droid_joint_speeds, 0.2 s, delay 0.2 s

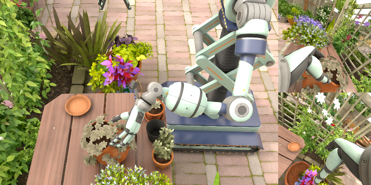R joints 111 4 -95 81 -105 82 -101, 584 92 1026, 0 0 -100, 100 0 0, 96, tips 15 -12 123, 21 106 124, 4 106 125, -13 107 122. L joints 6 51 2 104 4 -73 130, 565 578 828, 81 4 -59, 12 -99 9, 76, tips 11 -8 126, 19 -100 126, 4 -97 126, -11 -102 122. Torso joints 301. Camera 446 1098 1738, 2 -61 -79, -100 -4 0

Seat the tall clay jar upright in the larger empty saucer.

[0.00, -0.01, 0.00, -0.02, 0.00, 0.00, -0.01, 0.00, 0.000, 0.000, 0.000, 0.000, 0.000, 0.000, 0.000, 0.000, 0.000, 0.000, 0.000, 0.000, -0.41, -0.13, 0.18, 0.21, -0.37, 0.26, 0.31, 0.36, -0.008, 0.000, 0.000, 0.001, -0.005, -0.004, 0.000, 0.000, 0.000, 0.000, 0.000, 0.000, -0.001]
